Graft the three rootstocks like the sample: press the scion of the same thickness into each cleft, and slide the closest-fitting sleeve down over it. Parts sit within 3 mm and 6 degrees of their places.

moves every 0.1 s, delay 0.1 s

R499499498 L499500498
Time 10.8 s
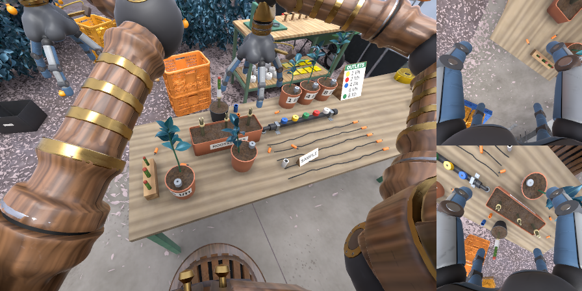C553 R530596399500600500401500487195t500390679i609500679m500609679r391500679e617542342 L382577390500600500599500513195t500610679i610500679m500390679r390500679e469527336

R499498499 L499498498
R499495499e497498502 L499495498e496498502
R499491498e497493502 L499492498e496494502
R499487498e497490502 L499489498e497491502
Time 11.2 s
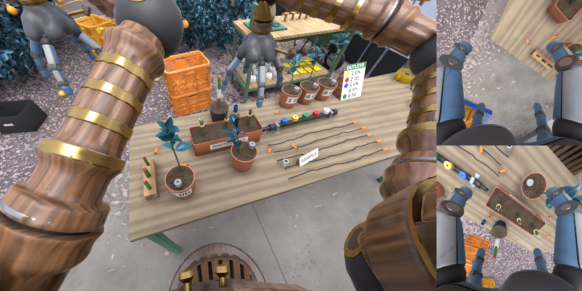C553 R530596399500600500401500487195t500390679i609500679m500609679r391500679e617542342 L382577389500600500599500513195t500610679i610500679m500390679r390500679e469527335

R499484498e497487503 L499485498e497488503
R499481499e497484503 L499481499e497484503
R499478499e497481503 L498478499e496481502
R499476499e497480502 L498476498e496480502
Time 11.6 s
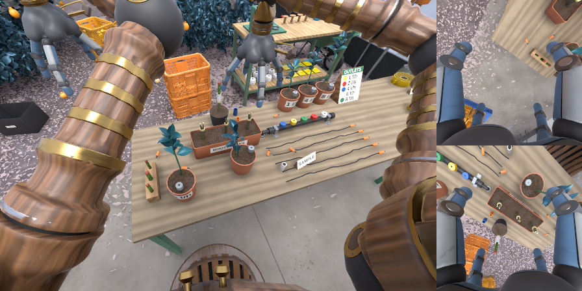C553 R530596399500600500401500487195t500390679i609500679m500609679r391500679e617543342 L382577390500600500599500513195t500610679i610500679m500390679r390500679e469528335

R499472498e496478502 L499473498e496479501
R499475498e496480502 L499476498e496481502
R499479498e497482503 L499479498e496483502
R499480499e497483503 L499480499e496483502
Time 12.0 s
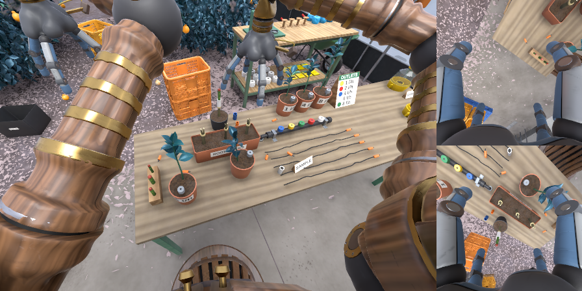C553 R530594399500600500401500487195t500390679i609500679m500609679r391500679e617542342 L382575389500600500599500513195t500610679i610500679m500390679r390500679e469527335

R499481499e497483503 L499481499e497483502
R499480498e497482503 L499481498e497483502
R499478498e497481502 L499479498e497483502
R499478498e497482502 L499479498e496483502
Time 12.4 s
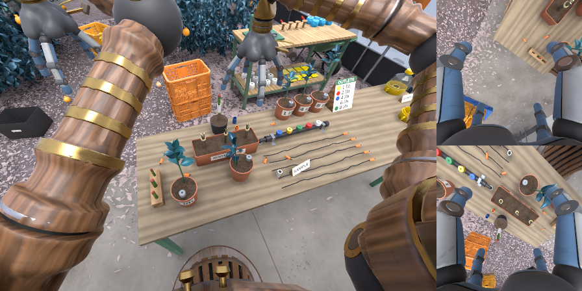C553 R530595399500600500401500487195t500390679i609500679m500609679r391500679e617542342 L382576389500600500599500513195t500610679i610500679m500390679r390500679e469527335

R499480498e497484503 L499481498e496484502
R499481498e497484503 L499482498e496484502
R499481499e497483503 L498481499e496484502
R499480499e497483503 L498481499e496484503
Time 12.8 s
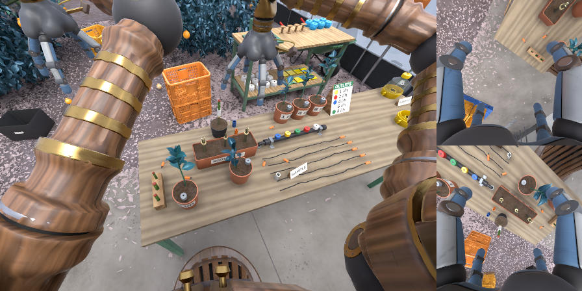C553 R530594399500600500401500487195t500390679i609500679m500609679r391500679e617542342 L382575389500600500599500513195t500610679i610500679m500390679r390500679e469527335

R498479498e497482503 L499479498e497482502
R498479498e497481503 L499479498e497482502
R499478498e497480503 L499479498e496481502
R499479498e497481503 L499480498e496482502
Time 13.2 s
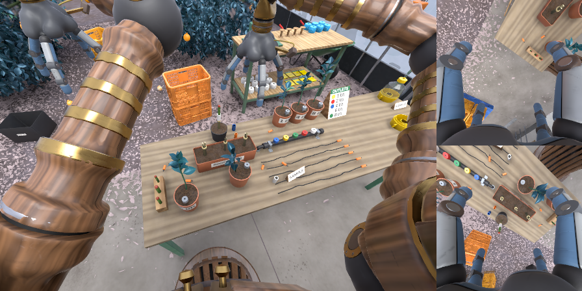C553 R530595399500600500401500487195t500390679i609500679m500609679r391500679e617542342 L382576389500600500599500513195t500610679i610500679m500390679r390500679e469528335

R499478498e497482503 L499479498e496482502
R499478499e496481503 L499478498e496482502
R499479499e496482503 L499479498e496483502
R499481498e497484503 L498482498e496484502
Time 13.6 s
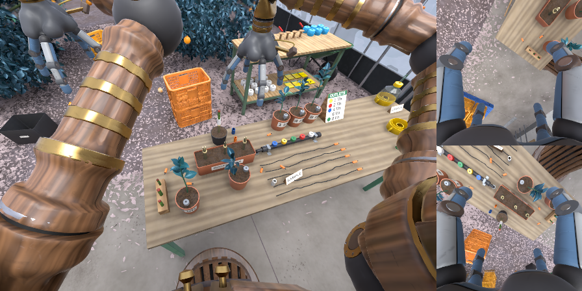C553 R530594399500600500401500487195t500390679i609500679m500609679r391500679e617542342 L382575389500600500599500513195t500610679i610500679m500390679r390500679e469527335

R499480498e497483503 L498481498e496484502
R499479498e497482503 L499480498e496483502
R498480498e496482503 L499480498e496483502
R498481498e496483503 L499481498e496484502
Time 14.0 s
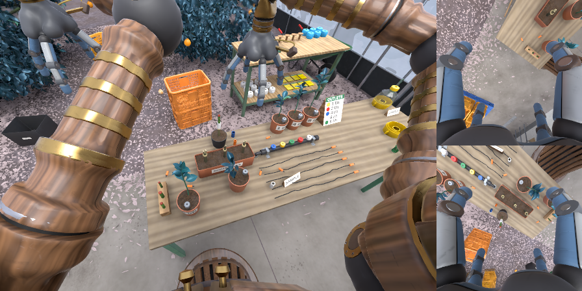C553 R530594398500600500401500487195t500390679i609500679m500609679r391500679e617542342 L382575389500600500599500513195t500610679i610500679m500390679r390500679e469527335

R499481498e497485503 L499482498e496485503
R499481498e497484503 L499482498e496484503
R499480499e497482503 L498481498e496483503
R499478499e496481503 L498479498e496482502
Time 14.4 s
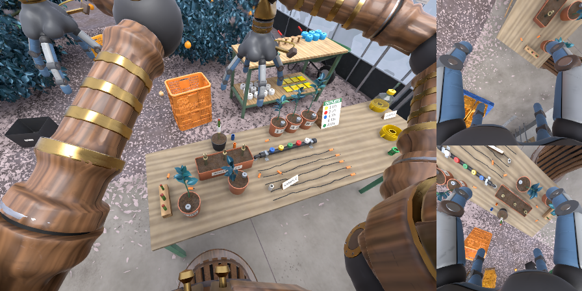C553 R530595398500600500401500487195t500390679i609500679m500609679r391500679e617542342 L382576389500600500599500513195t500610679i610500679m500390679r390500679e469527335

R499479498e496482503 L499479498e496482502
R498482497e497483503 L499482498e497484502
R499485498e497485503 L499486498e497485503
R499489499e497490503 L499490498e497490503
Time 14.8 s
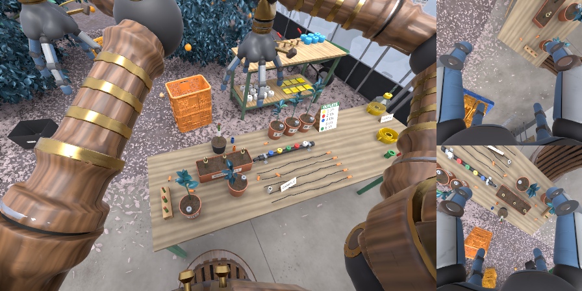C553 R530596398500600500401500487195t500390679i609500679m500609679r391500679e617541342 L382577389500600500599500513195t500610679i610500679m500390679r390500679e469527335

R499493498e497495503 L499493498e496496503
hold
hold
L498499498
R498498498
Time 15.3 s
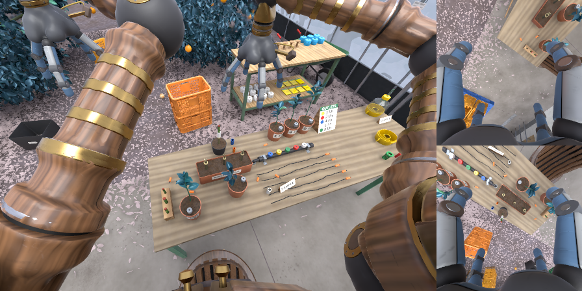C553 R530596398500600500401500487195t500390679i609500679m500609679r391500679e617542342 L382578389500600500599500513195t500610679i610500679m500390679r390500679e469527335

hold
B500499501
B500495509
B501487523
B503478538
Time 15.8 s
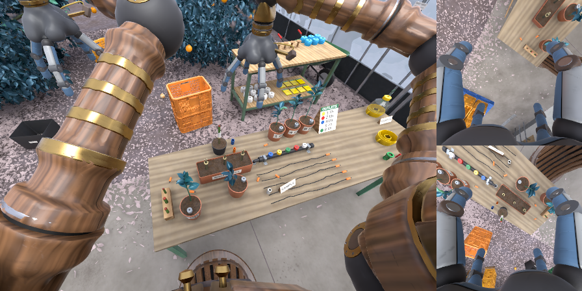C553 R530596398500600500401500487195t500390679i609500679m500609679r391500679e617542342 L382577389500600500599500513195t500610679i610500679m500390679r390500679e470527335

B504471551
B505465560
B506462566
B506462567
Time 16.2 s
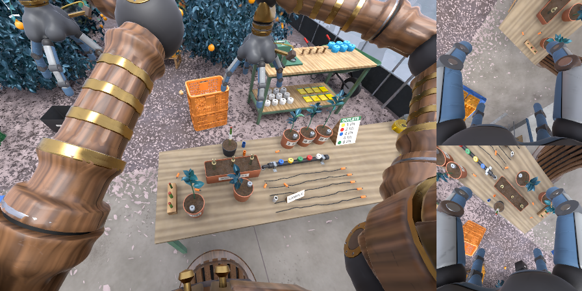C553 R530596399500600500401500487195t500390679i609500679m500609679r391500679e617542342 L382578390500600500599500513195t500610679i610500679m500390679r390500679e470527336

B506464564
B505468557
B504474547
B502482533
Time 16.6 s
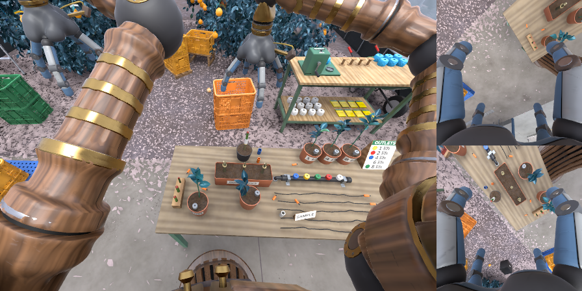C553 R530596398500600500401500487195t500390679i609500679m500609679r391500679e616542342 L382577389500600500599500513195t500610679i610500679m500390679r390500679e468527335

B501491517
hold
R499498497
hold
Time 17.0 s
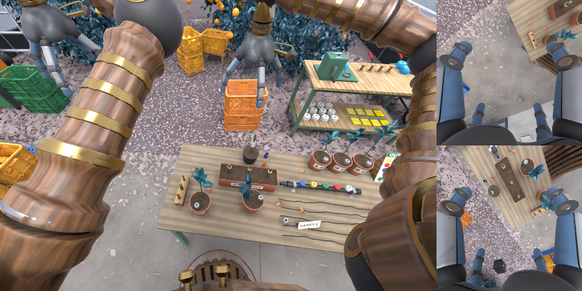C553 R530596398500600500401500487195t500390679i609500679m500609679r391500679e616541341 L382577389500600500599500513195t500610679i610500679m500390679r390500679e469527335

hold
hold
R499501499
R492510497500502500500t500506500i494500500m500494500r506500500
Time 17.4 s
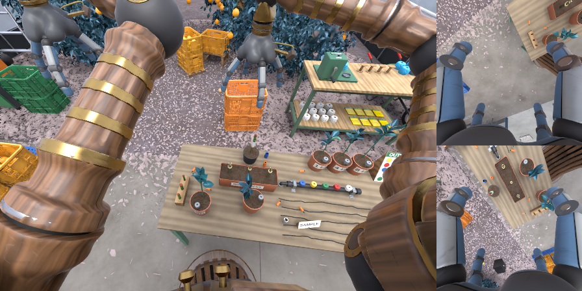C553 R530596398500600500401500487195t500390679i609500679m500609679r391500679e617542342 L382577389500600500599500513195t500610679i610500679m500390679r390500679e470527335

R483520494500505500500t500512500i489500500m500489500r511500500
R475529492500508500500t500511500i489500500m500489500r511500500
R470536491500509500500t500508500i489500500m500489500r511500500e482515514
R469539491500509500500t500505500i489500500m500489500r511500500
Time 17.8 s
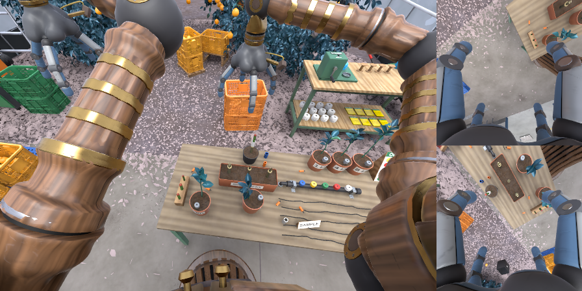C553 R522607397500600500400500496175t500403679i597500679m500597679r403500679e612547346 L382577389500600500599500513195t500610679i610500679m500390679r390500679e469527335

R470539491501509500500t500505500i489500500m500489500r511500500
R471540491501509500500t500506500i489500500m500489500r511500500
R470539491500510500500t500507500i489500500m500489500r511500500e477522514
R470539491500510500500t500508500i489500500m500489500r511500500e476519513
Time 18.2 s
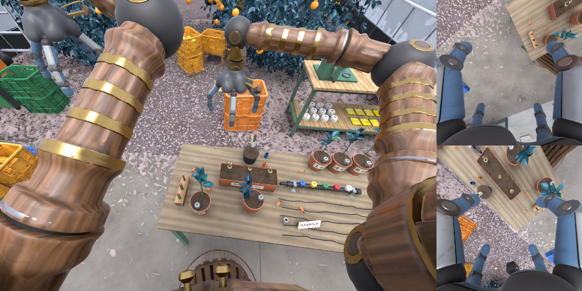C553 R510626393500600500401501511154t500410679i584500679m500584679r416500679e604556352 L382577389500600500599500513195t500610679i610500679m500390679r390500679e470527335

R470539492501509501500t500508500i489500500m500489500r511500500e475520512
R470539492501509501500t500509500i489500500m500489500r511500500
R470539491500509500500t500509500i488500500m500488500r512500500
R469539491500509500500t500509500i488500500m500488500r512500500
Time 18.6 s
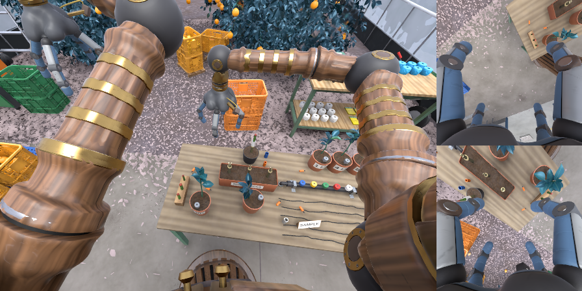C553 R498641391500600500403500524133t500419679i572500679m500572679r428500679e596562356 L382577389500600500599500513195t500610679i610500679m500390679r390500679e470527335

R469540491501509501500t500509500i488500500m500488500r512500500e472525508
R470539492501510501500t500511500i488500500m500488500r512500500e470523507
R470538492501510500500t500512500i487500500m500487500r513500500e471524505
R470539491501509500500t500512500i487500500m500487500r513500500e469526504
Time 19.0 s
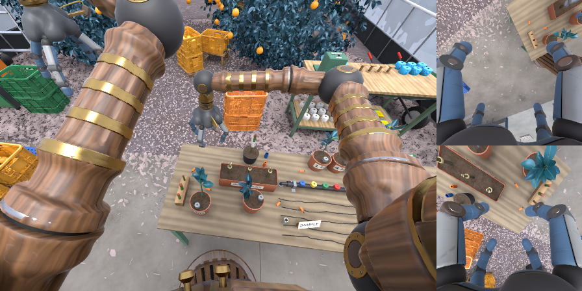C553 R483662387500600499408501540102t500434679i555500679m500555679r445500679e580576360 L382578389500600500599500513195t500610679i610500679m500390679r390500679e470527335

R470539491501509501500t500513500i487500500m500487500r513500500e468526503
R470539492501509501500t500513499i487500499m500487499r513500499e468527501
R470539492501509500500t500513499i487500499m500487499r513500499e467527499
R470539492500509501500t500513500i494500500m500494500r506500500e467528497
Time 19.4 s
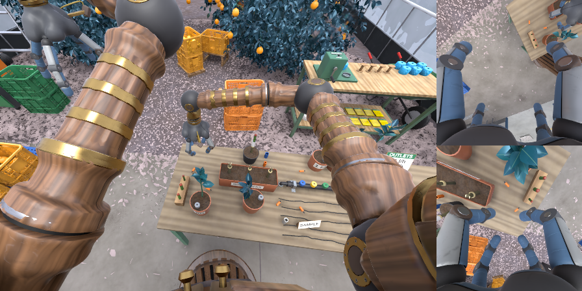C553 R470680384501600500415501553069t500451679i539500679m500539679r461500679e566587360 L382577389500600500599500513195t500610679i610500679m500390679r390500679e470527335

R471539492500510501500t500512500i495500500m500495500r505500500e466526496
R472540492501510501500t500511500i497500500m500497500r503500500
R474541491501509501500t500506497i487500495m500487495r513500495
R475541491501509501500t500501500i498500500m500498500r502500500
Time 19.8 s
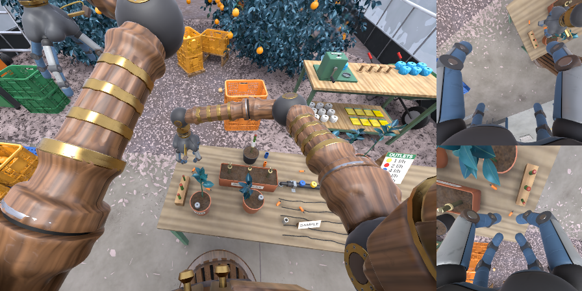C553 R458696381500600499423501564049t500464679i533500679m500533679r467500679e555596359 L382578389500600500599500513195t500610679i610500679m500390679r390500679e470527335

R477541492501509500500t500503500i496500499m500496499r504500499e466524489
R479541493501509500500t500512495i486500493m500486493r514500493e469523487
R482539493501508501500t500501500i503500501m500503501r497500501e473524486
R488533494501506501500t500497502e480521487
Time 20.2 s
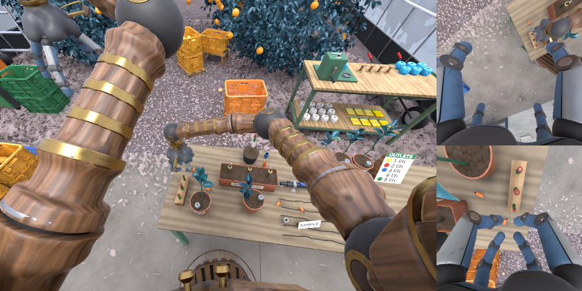C553 R447715378501600499433501574033t500471677i524500676m500524676r476500676e541607354 L382577389500600500599500513195t500610679i610500679m500390679r390500679e470527335

R494523497501504501500i511500505m500511505r489500505e486514491
R499511499501502501500
hold
hold
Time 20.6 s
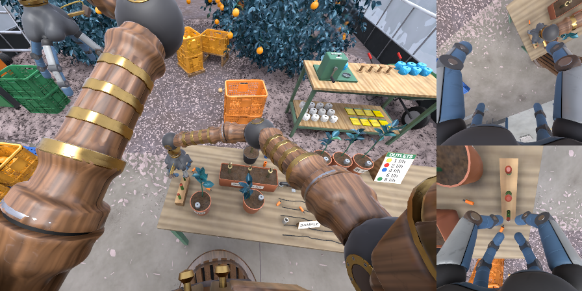C553 R444726377501600500438501579043t500468679i531500679m500531679r469500679e536614350 L382577389500600500599500513195t500610679i610500679m500390679r390500679e471527335

hold
R501499499
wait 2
L501499498
hold
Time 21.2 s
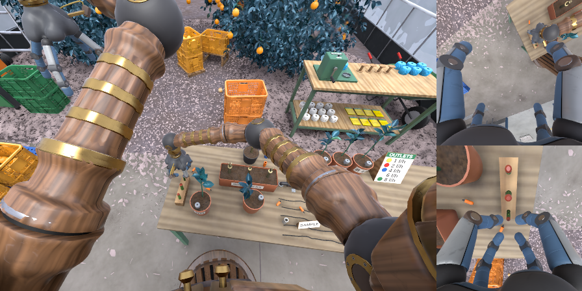C553 R444726377500600500438500578044t500468679i532500679m500532679r468500679e536614350 L382577389500600500599500513195t500610679i610500679m500390679r390500679e470527335

R501498498
hold
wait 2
R502511498
R503523498
